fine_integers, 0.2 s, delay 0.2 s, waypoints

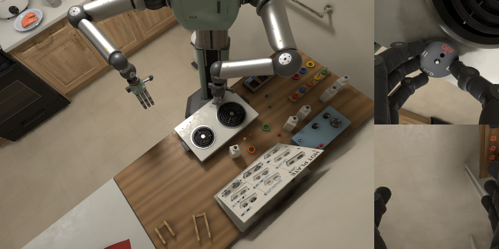R 388 -343 183, 0 0 -100, 78 62 0, 115, tips 0 -67 145, 23 66 147, 0 66 147, -23 66 147. L 329 66 98, -1 -4 -100, 97 -24 0, 34, tips 0 25 143, 23 -22 146, 0 -27 145, -23 -17 146. Base. Camera 964 122 1204, -38 -17 -91, -13 98 -13
38794,-34292,18268,13624,28306,35,11474,0,-6674,14478,2303,6552,14670,0,6570,14670,-2303,6553,14690,32917,6644,9764,24564,19215,-565,3439,0,2498,14305,2303,-2233,14633,0,-2710,14541,-2303,-1666,14622,0,0,0

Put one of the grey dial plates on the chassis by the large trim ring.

38796,-34320,18258,13420,28376,53,11492,0,-6679,14470,2303,6494,14659,0,6631,14687,-2303,6459,14682,32959,6621,8803,24393,19245,-539,2076,0,-487,12966,2303,-309,13911,0,-1156,14115,-2303,-32,13913,24,-26,-2
